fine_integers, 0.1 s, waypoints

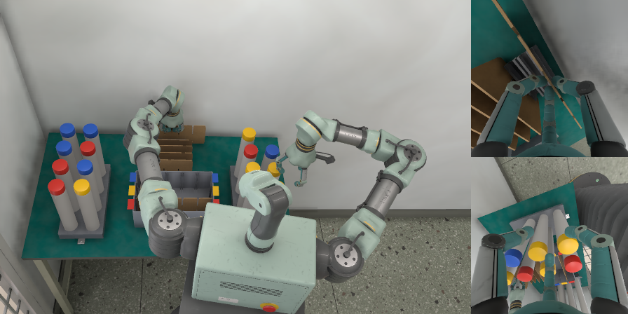R 402 -121 1081, 0 0 -100, -79 61 0, 58, tips 0 -37 147, 32 18 147, -32 19 147. L 690 337 854, 24 4 -97, 95 19 24, 9, tips 0 13 147, 11 -6 147, -11 -6 147. Base. Camera -455 118 2264, 60 -3 -80, 11 -99 12
40209,-12055,108059,13806,-28175,8,5769,0,-3706,14656,3151,1843,14685,-3192,1864,14661,69000,33673,85382,18909,22932,2794,903,0,1283,14681,1086,-629,14707,-1056,-605,14719,0,0,0

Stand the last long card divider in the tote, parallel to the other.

40172,-12028,108052,13682,-28243,0,5801,0,-3698,14659,3178,1872,14692,-3133,1868,14692,68993,33657,85358,18915,22932,2797,0,0,1157,14645,343,-185,14657,-368,-186,14662,-19,-51,-1
